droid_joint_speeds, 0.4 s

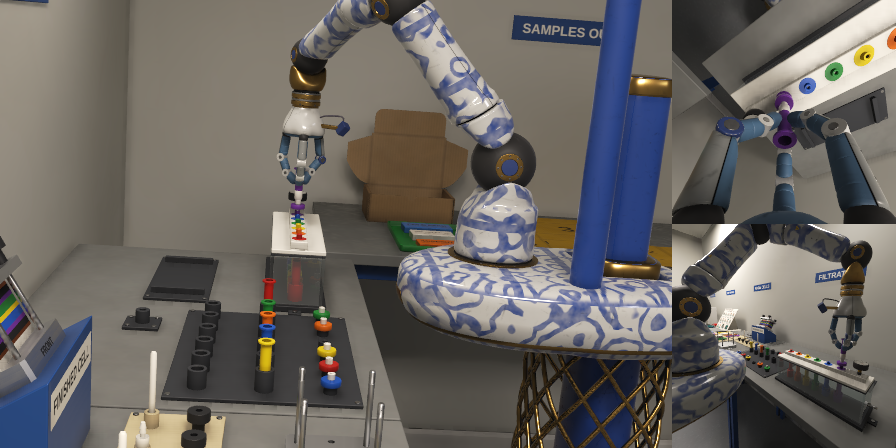R joints 1 34 -56 100 32 63 -98, 405 -304 200, 1 0 -100, 86 51 1, 8, tips 0 -11 144, 10 7 145, -10 7 145. Torso joints 568. Base. Camera 450 1570 512, -7 -98 -21, -100 5 7

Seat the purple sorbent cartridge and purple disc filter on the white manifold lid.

[0.04, 0.06, 0.06, 0.02, 0.05, -0.07, -0.03, 0.70, 0.000, 0.000, 0.000, 0.000, 0.000, 0.000, 0.000, 0.000, 0.000, -0.001, 0.000, 0.000, 0.000]
